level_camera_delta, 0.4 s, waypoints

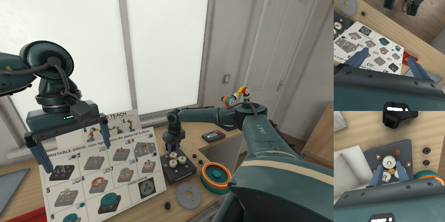R 36 467 529, 0 100 1, 90 0 43, 36. L -210 215 234, 0 100 0, -74 0 -68, 110. Base. Camera 571, 0 40 91, 100 0 0

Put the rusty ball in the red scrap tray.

R514489525499546500481 L500500500
